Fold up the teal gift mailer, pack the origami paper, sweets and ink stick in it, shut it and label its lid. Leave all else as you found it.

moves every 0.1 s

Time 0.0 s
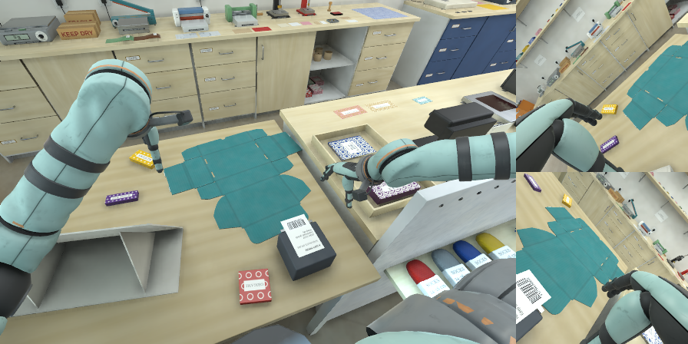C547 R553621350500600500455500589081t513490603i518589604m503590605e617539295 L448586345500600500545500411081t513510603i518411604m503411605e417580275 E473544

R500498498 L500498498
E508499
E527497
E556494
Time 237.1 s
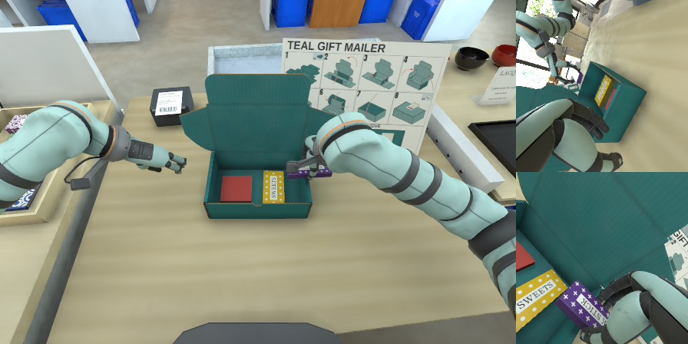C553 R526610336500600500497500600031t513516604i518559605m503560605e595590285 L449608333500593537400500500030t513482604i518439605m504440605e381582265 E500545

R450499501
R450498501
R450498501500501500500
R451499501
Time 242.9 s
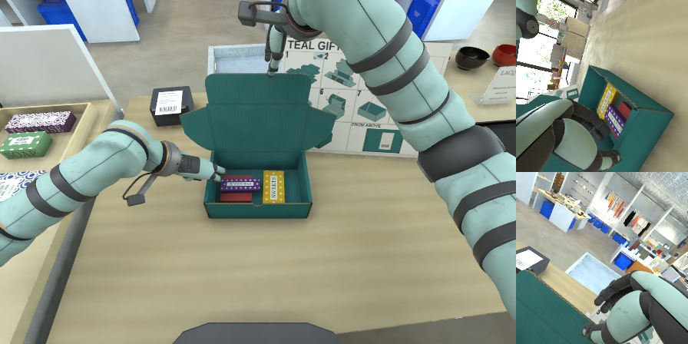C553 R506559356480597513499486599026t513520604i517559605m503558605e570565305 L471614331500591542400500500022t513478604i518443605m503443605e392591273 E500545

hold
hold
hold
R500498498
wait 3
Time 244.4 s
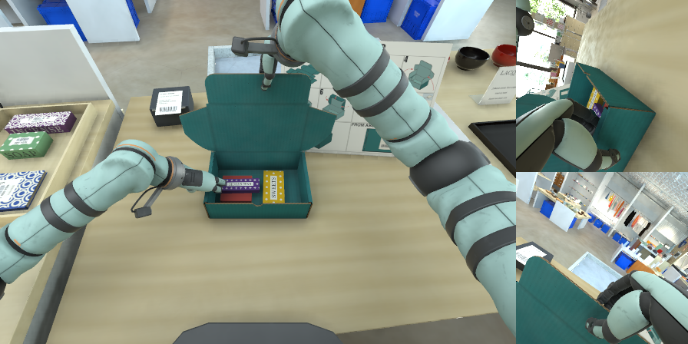C553 R503568357480597514500486599008t513531603i517550604m504552604e570572304 L470624331500591542400500500020t513477604i518444605m503445605e393596268 E500545

Rt500501501i500497501 Lt500496500i500505500m500505500
Rt499497502i500499501m500497501 Lt500496500i500505500m500505500
Rt500500501i500496500m500496500 Lt500496500i500506500m500505500
Rt500503500i500494500m500495500 Lt500496500i500506500m500505500
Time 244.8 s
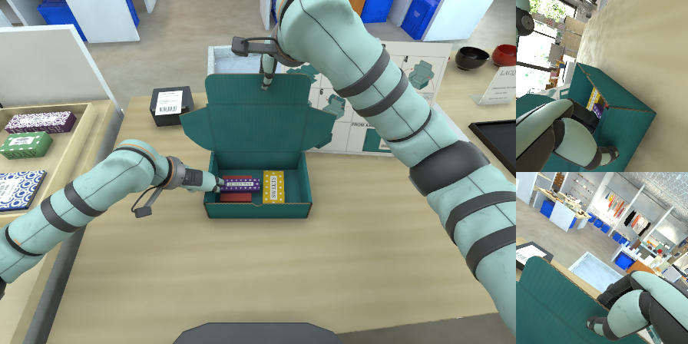C553 R503568357480597514500486599006t513529604i518548605m503548605e570572304 L470624331500591542400500500010t513472604i518450606m503450606e393596268 E500545

Rt500504500m500495500 Lt500496500i500501500m500501500
Rt500504500i500495500m500495500 Lt500496500
Rt500504500m500496500 Lt500494498i500506498m500503499
Rt501510496i499491496m500497498 Lt502483493i499515494m500508496
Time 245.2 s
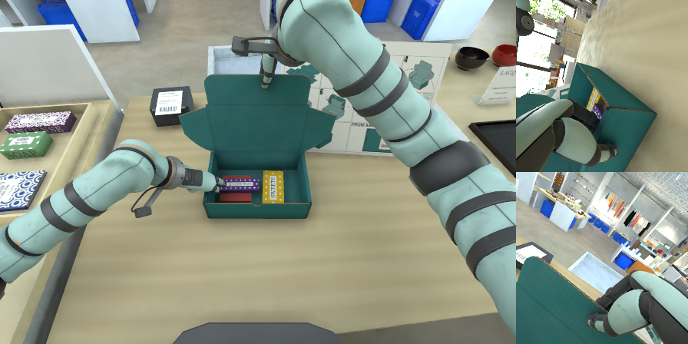C553 R504568357480597514500486599000t513531605i518544606m503544606e570571304 L470624331500591542400500500006t513470604i518451606m503451606e393596268 E500545

Rt503521490i499484492m501494496 Lt503473486i499522490m501512494
Rt504530483i498479488m501491494 Lt504472485i498522489
Rt504529484i499480489 Lt504472485m501511495
Ri499479489m500491495
hold
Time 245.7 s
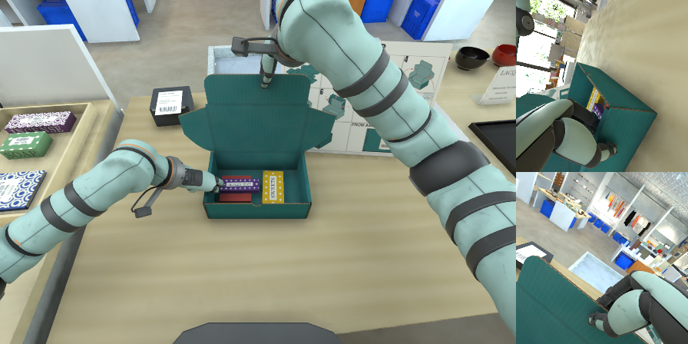C553 R503569357480597514500486599000t513534604i518543605m504543605e570572304 L470624331500591542400500500004t513469604i518453605m505452605e393596268 E500545

Ri498479489
hold
hold
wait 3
R502498494504500500500 L501500499
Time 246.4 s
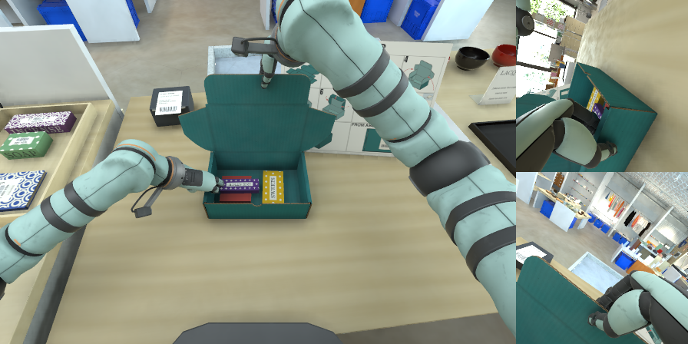C553 R504568356480597515500485599000t513534604i518543606m502543605e570572304 L471624331500591542400500500003t514469604i518453605m505452605e393596268 E500545

R502498489509500500500 L501502499
R501499487513500500500
R501500487516500500500
R500502487517500501500
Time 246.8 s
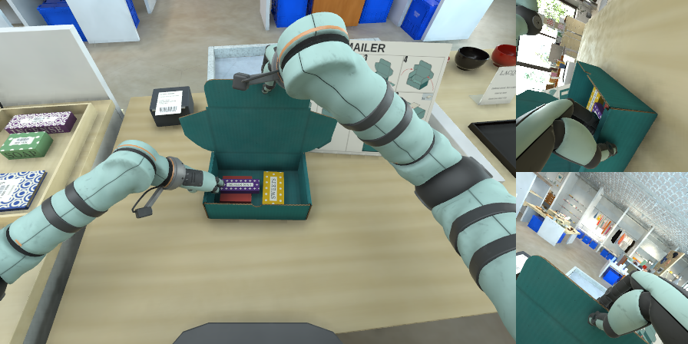C553 R504569352479591535500464593000t513534604i518543606m502543605e573577301 L471624331500591542400500500003t513469604i518453605m505453605e393597268 E500545

R500503488517500501500
R500505488516499500500
R500506489516500500500
R500508491517500500500
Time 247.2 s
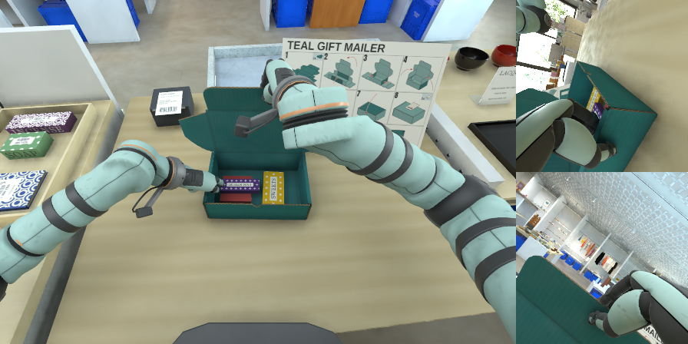C553 R504570348479579557500441581000t513534603i518544606m502543605e578584298 L471624331500591542400500500003t513469604i518453605m505453605e393597269 E500545

R500510492517500500500t502527486i498477488m502490495
R500512493516500499500
R500513494516500499500
R500514496516500500500t503526485i498477488m501490494e513505492
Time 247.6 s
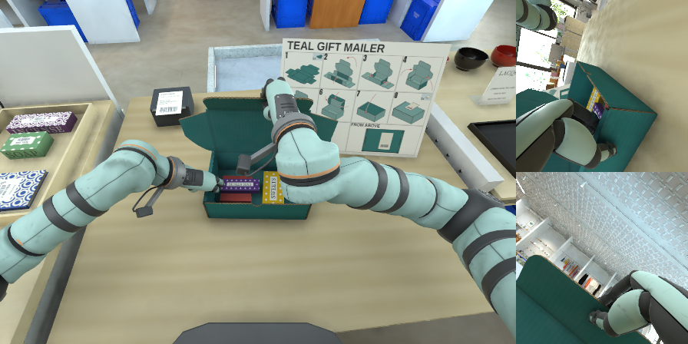C553 R504572345479561576500422563000t514536603i518545606m504545605e583588294 L471624332500591542400500500003t513469604i518453605m505453605e393597269 E500545

R500515497516500500500e511504493
R500515497516500500500e509505493
R499515497516500500500
R499515498516500499500
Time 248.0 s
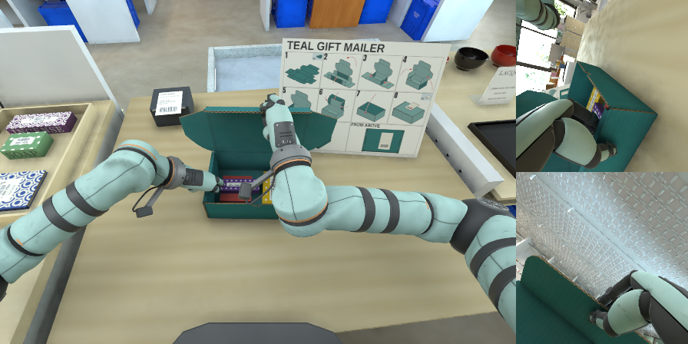C553 R504576343479539589500409540000t514536603i518545606m506545605e587590291 L470624332500591542400500500003t513469604i518453605m505453605e393597269 E500545

R499514499516500499500
R499514500513499500500
R500514500510499500500t502520490i498482492m498490495 Lt505471485i498520490
R500514498t501507497i499494498m499497499
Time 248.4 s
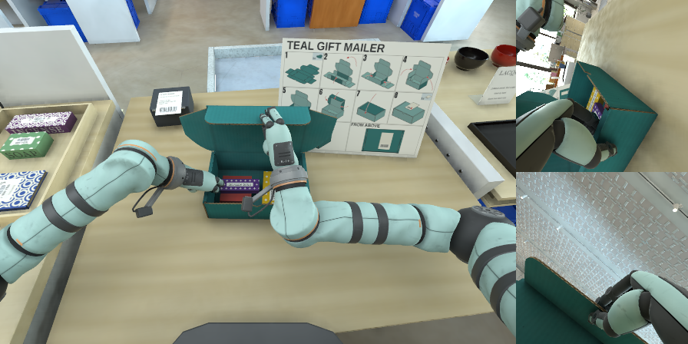C553 R504581342478522595500402522000t514535603i518544606m506545605e588593288 L470624331500591542400500500003t513469604i518453605m505453605e393597269 E500545

R500515497t500500499i500501500m500501500e499504498
R500515499496500500500t500500499i500502500m501502500
R500515501491500499500t500502500i500500499m500499500
R500514502488500499500t500501499i500499499m500498499
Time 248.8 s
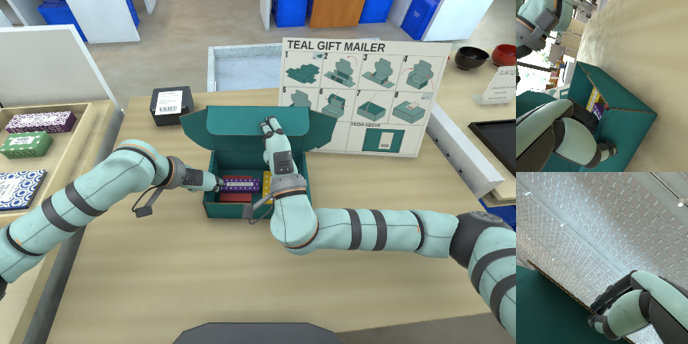C553 R504587341478529593500404529007t513531604i518549607m507552607e588595287 L470624331500591542400500500004t513469604i517453605m505453605e393597269 E500545

R499514503486500500500t501499499i499501499m501499498
R499513504485500500500t501493499i500511499m499503497
R499512505485500499500t501498499i499505498m497496496e499500501
R499510505486500499500t500493500i500509498m497498497e498498502
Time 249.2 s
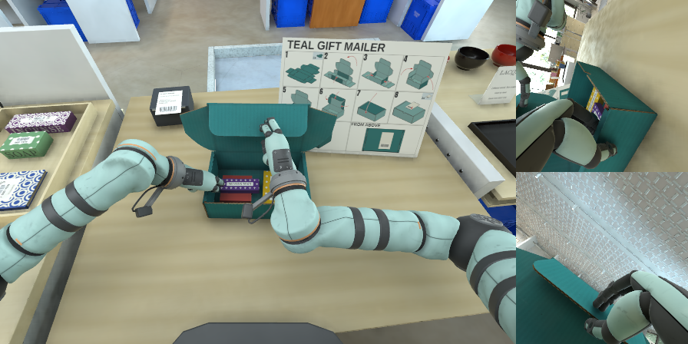C553 R504592342478547586499412548018t514526603i518555605m506558605e588596286 L471624331500591542400500500003t513469604i517453605m505453605e393597269 E500545

R500507503487501500500i500503500m498499498e498499501
R501504501490501500500t499492501i500506501m497505499
R501500499492500500500i500503501m497505499
R500491494494500500500m497505500
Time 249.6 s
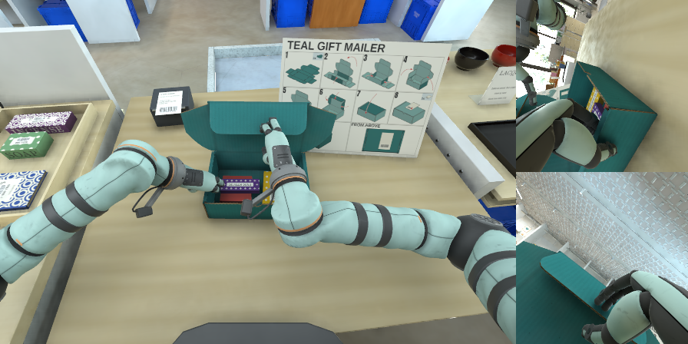C553 R504594342479559578500420560030t513518604i518561606m503562604e587596286 L471624331500591542400500500003t513469604i517453605m505453605e393597269 E500545

R500482490495500500500t500499500m498503500 Lt504478490i499516493m499508496
R501476491495500500500 L500500499t501492497i500505498m500503499
R502473493495500500500m499501501e496495507 L500498499t500501500i499500500m500499500
R506471491496500500500m499500501e498494506 Li498499500
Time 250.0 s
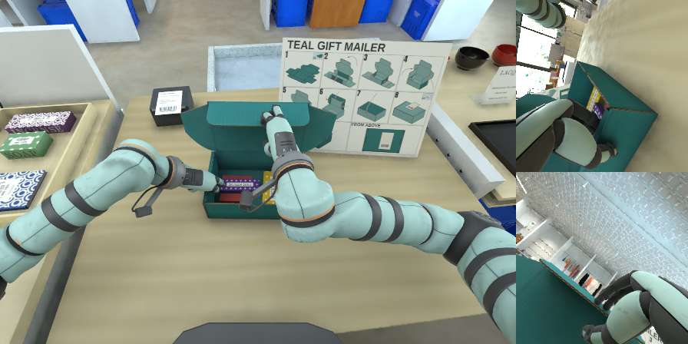C553 R504583338479565573499425566032t513518604i518561606m502564604e586595287 L471624331500591542400500500007t513471604i518452606m504451605e393596269 E500545

R511471487497500500500m501498501e501496502 Lt500501500i499498500m501498500
R514471485497500500500m502497501e501498501 Lt500502500i499498500m501498500
R513473486497500500500e498499502 L500499499t500505500i499494500m500494500
R508483492e498499501 Lt500506500i500493499m499494500
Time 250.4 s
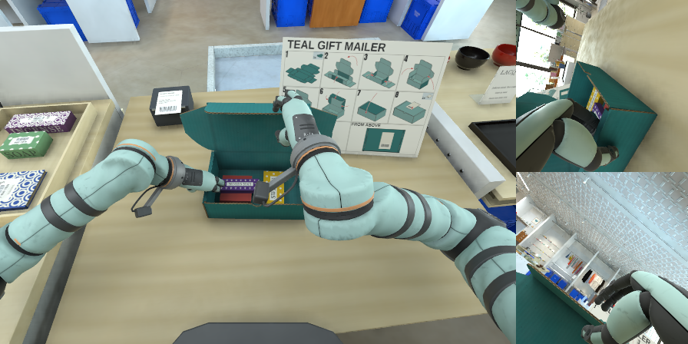C553 R510572332478568570499428569031t513518604i518561606m503562605e586594288 L470624331500591542400500500014t513474604i517448606m505447605e393596269 E500545

Re499499500 Lt500504500i500495500m499496500
R500498499 Li501498500
Lm499500500
hold
hold
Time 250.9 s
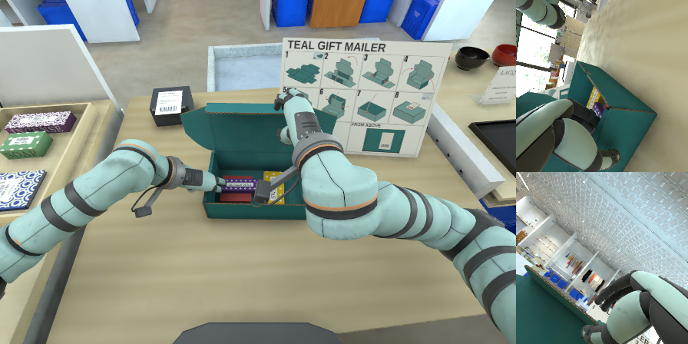C553 R510572332479568570499428569031t513518604i518561606m503561605e585595288 L470624331500591542400500500020t513477604i518445605m503445605e393596269 E500545

hold
R500500499
hold
hold
hold
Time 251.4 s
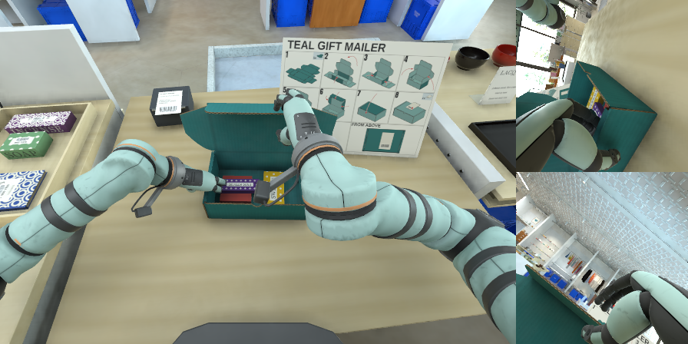C553 R510572332479568570499428569031t513518604i518561606m503561605e585595288 L470624331500591542400500500020t513477604i518445605m503445605e393596269 E500545

R508499500497494497500 L501492499t500505501i500494500m500494500
R515499500495488494500 L501486499
R518499499494485493500e546466494 L501485499t500505500
R517500499494485492500e545463491 L500484499
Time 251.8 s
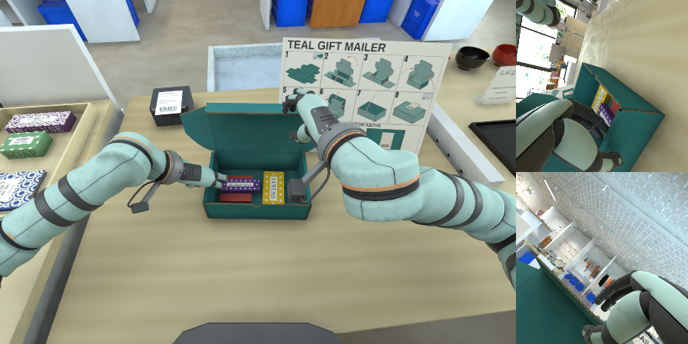C553 R515573332474575561480434573031t513518604i518561606m503561605e598586286 L470619331500591542400500500030t513482605i518439605m503439605e392594270 E500545

R517500499494485492500 L499483499501501500500
R516499499494485493500 L497482499501502500500
R516499499493485493500 L496482499501503499500
R516499500493485492500 L496483500502504499500
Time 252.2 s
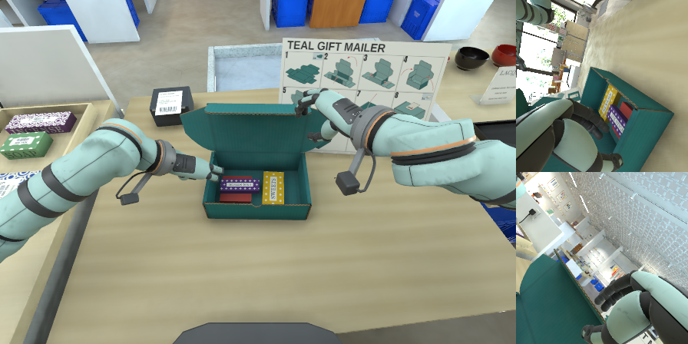C553 R522574332471583548459444572031t513518604i518561606m503561605e615570280 L469612331501590543400500502031t513482604i518439605m503439605e390590272 E500545

R516499500494485492500 L494487500503505499500
R516500500494485493500 L491491500504506499500
R516500500494485493500 L490494499504507499500
R516499500494485493500 L490495499504508499500
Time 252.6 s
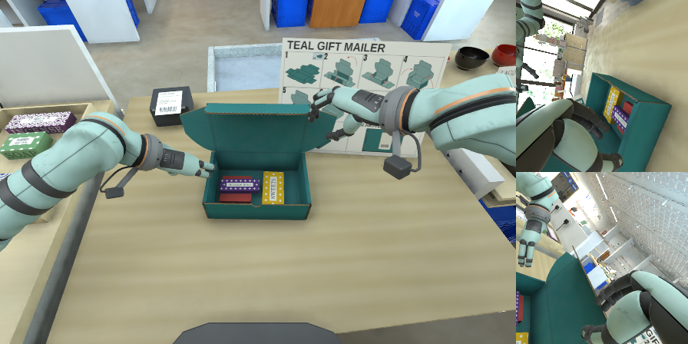C553 R530575332472591532435458563031t513518604i518561606m503561605e623556272 L466608331508587548401502513031t513482604i518439605m503439605e387588270 E500545

R515499500493485493500 L490495499504508498500
R515500500493485492500 L490494500504507498500
R515500500494485492500 L490494500503507499500
R515500499494485492500 L490494500503507499500
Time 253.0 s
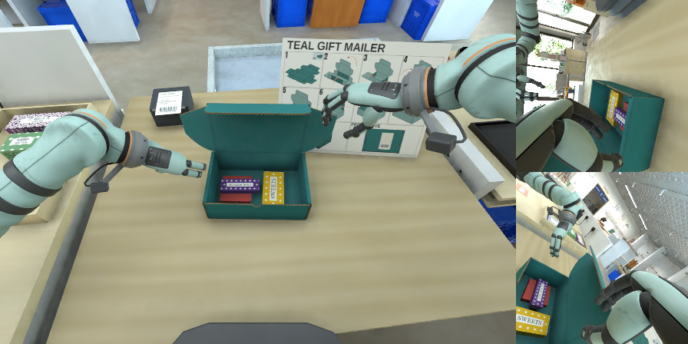C553 R537575332477596517418472549031t513518604i518561606m503561605e625548270 L461606332516584552403503525031t513482604i518439605m503439605e384587267 E500545

R515500499494485492500 L491494499504507499500
R514500500495485493500 L491494499504508499500
R511501501500486495500 L490494500504508498500
R508503503506487498500 L490494500504507498500
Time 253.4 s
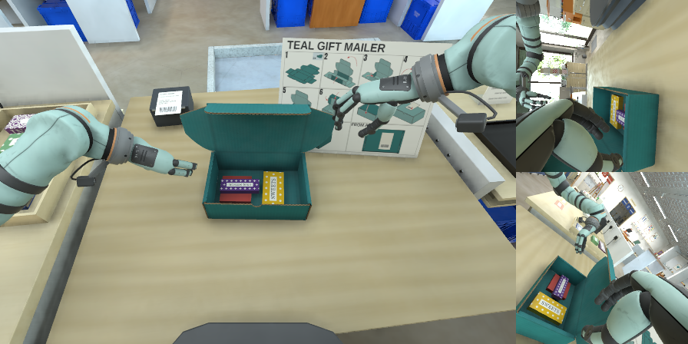C553 R543576332483598511407480530031t513518604i518561606m503561605e624548272 L457604332524580554407504536031t513482604i518439605m503439605e382586264 E500545

R507505505510487500500 L490494499504507499500
R506506506512487500500 L490494499504507499500
R506506507512487500500 L491494500504507499500
R506505507512487500500 L491494500504508499500
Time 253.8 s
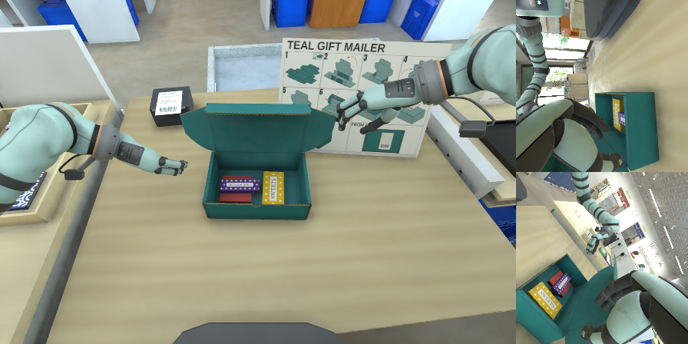C553 R545579336479595524403477506031t513518604i518561606m503561605e623554272 L453601332532576556412502547031t513482604i518439605m503439605e381586263 E500545

R506505506512487500500 L490494500504508498500
R506505506512488500500 L490494500504507498500
R506506506513488500500 L490494500504507499500
R506506506512487500500 L491494501504507499500
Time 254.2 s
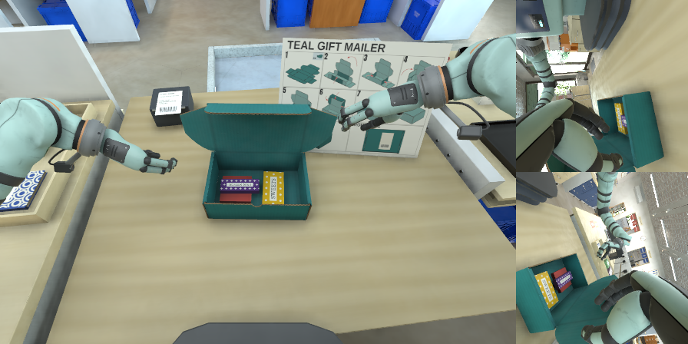C553 R548582340472589537404477483031t513518604i518561606m503561605e623561272 L449599333541572556418501557031t513482604i518439605m503439605e380585262 E500545

R507506507512487501500 L495493507504507499500
R507505507512487501500 L498492514504508499500
R507506507512487500500 L500492517504508499500
R506506507512488500500 L501492517504507498500
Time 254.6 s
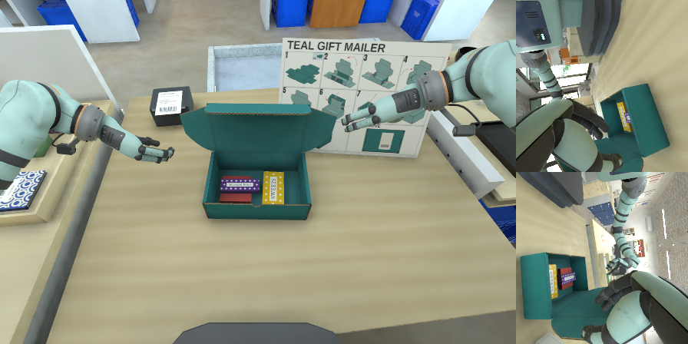C553 R551585343463581546410482459031t513518604i518561606m503561605e621567273 L449596339549567555426500567031t513482604i518439605m503439605e383584267 E500545

R506505507512488500500 L500492517504507498500
R506505507512487500500 L500491518504507499500
R505505507512487500500 L501492519504506499500
R504506507512488500500 L502492518504506499500
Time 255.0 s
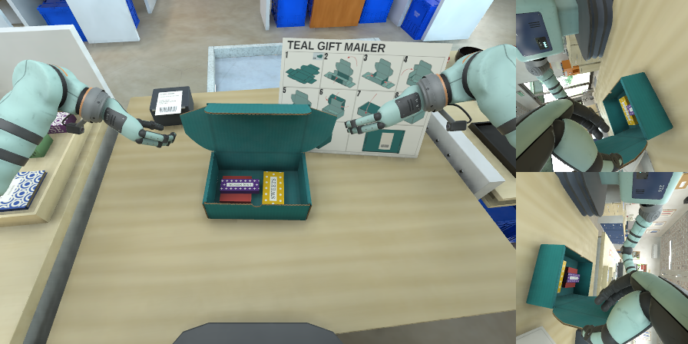C553 R553587347453571551421491440031t513518604i518561606m503561605e618572275 L449593348557563553433498574031t513482604i518439605m503439605e388582276 E500545

R500505508512488500500e490506510 L501493515504505499500
R495504509512487500500e487505513 L501494511503504499500
R493504509512487500500e485506514 L500495510502504500500
R493504508511489500500e486505512 L500495510502503500500
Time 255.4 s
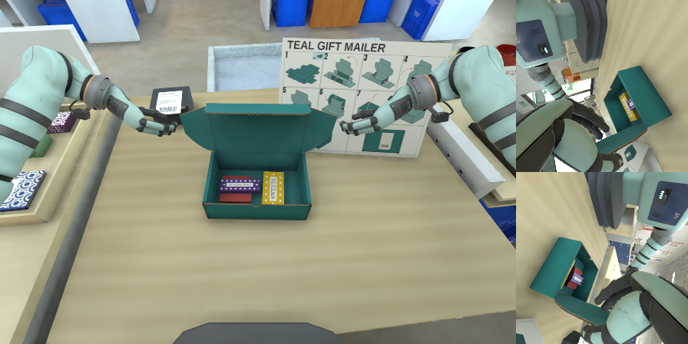C553 R550590352441561553434503425031t513518604i518561606m503561605e612575280 L449591353561560551439495579031t513482604i518439605m503439605e393580282 E500545

R496502504507493500500 L500496505502502500500
hold
hold
hold
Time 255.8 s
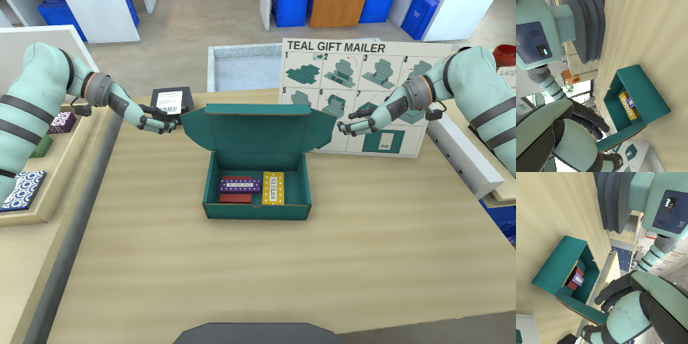C553 R550590353439559553438506422031t513518604i518561606m503561605e611576281 L450591354562560551440494580031t513482604i518439605m503439605e394579284 E500545

hold
Le499497502
Le494488501
L501498499e490481500
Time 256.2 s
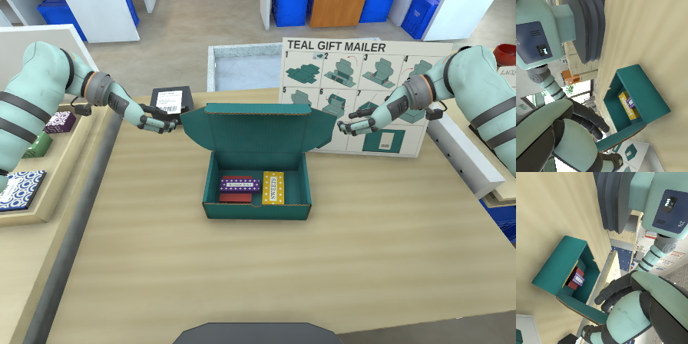C553 R550590352439559553438506422031t513518604i518561606m503561605e611576281 L450590354562560551440494580031t513482604i518439605m503439605e392576283 E500545

Le490478500
Le492478501
L499498499
hold
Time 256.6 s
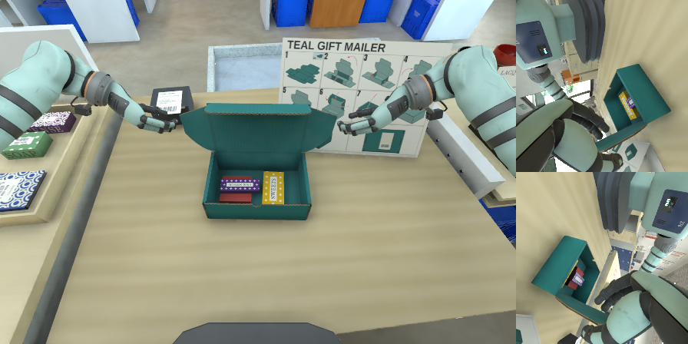C553 R550590352439559553437506422031t513518604i518561606m503561605e611576281 L450590354562560551440494580031t513482604i518439605m503439605e388568283 E500545

Le501497502
hold
hold
R491503505496500501500t500501500i500499500m500499500 L509503503496500499500i500501500e513507510
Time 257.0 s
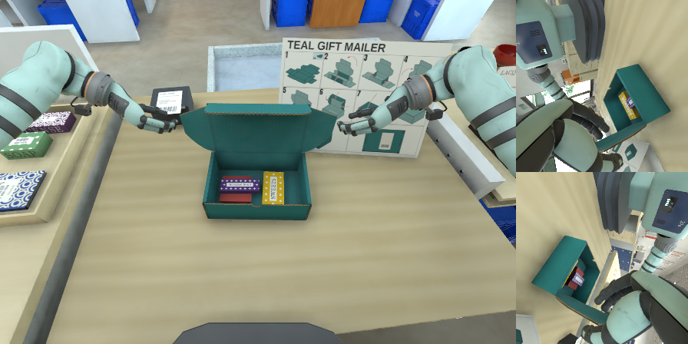C553 R549591353439560552437505422031t513518604i518561606m503561605e611576281 L450591355562560551440495580031t513482604i518439605m503439605e388567283 E500545

R482507509493500501500t500502500i500497500m500497500 L519506507492500499500t500497500i500503500m500503500e523512517
R479505506495500501500t500503500m500499500 L521505506t500496500m500502500e520513513
R481500500498501501500t501512498i500491498m500496499 L519501499499499500500t501487498i499508498m500504499e512513505
R486497494500503500500t500503500i500497500m500497500 L514498493500497500500t500497500i500503500m500503500
